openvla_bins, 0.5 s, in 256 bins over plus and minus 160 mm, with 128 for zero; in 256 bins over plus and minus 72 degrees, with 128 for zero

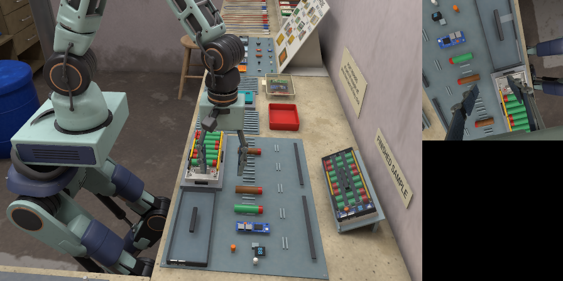R 26 61 884, 1 82 57, -100 -5 8, 75. Camera 1421, -1 -82 -57

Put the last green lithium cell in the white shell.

168 168 83 128 128 128 138
